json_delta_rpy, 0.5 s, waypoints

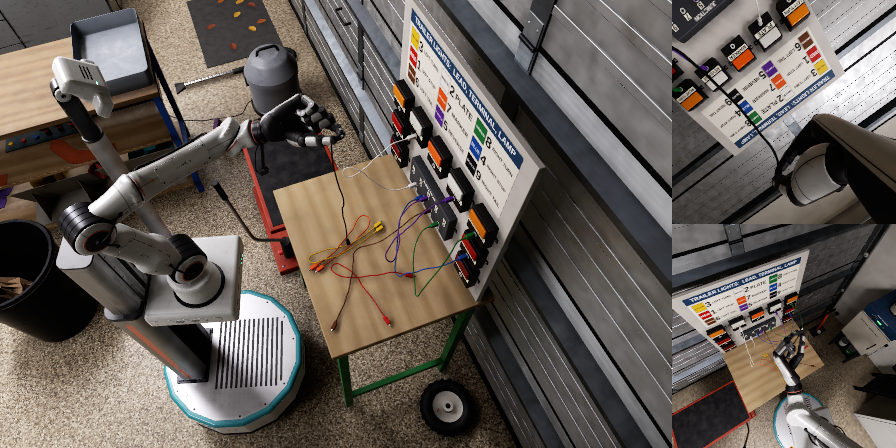R 542 106 673, 69 -66 31, 69 72 0, 0, tips 21 52 176, 23 81 178, 9 64 89, -14 61 80, -31 59 72. Base. Camera 557 -707 1564, -2 53 -85, 100 -5 -5

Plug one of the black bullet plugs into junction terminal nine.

{"arm": {"position": {"x": 27.2, "y": -105.9, "z": -21.0}, "rotation": {"roll": 0.4, "pitch": 0.5, "yaw": -0.3}, "thumb": {"thumb_x": 3.0, "thumb_y": 19.9, "thumb_z": -7.0}, "index": {"index_x": 4.0, "index_y": -19.9, "index_z": -8.1}, "middle": {"middle_x": -0.1, "middle_y": 0.0, "middle_z": 0.1}, "ring": {"ring_x": -0.2, "ring_y": 0.4, "ring_z": -0.3}, "little": {"little_x": 0.6, "little_y": -0.1, "little_z": 0.0}}}
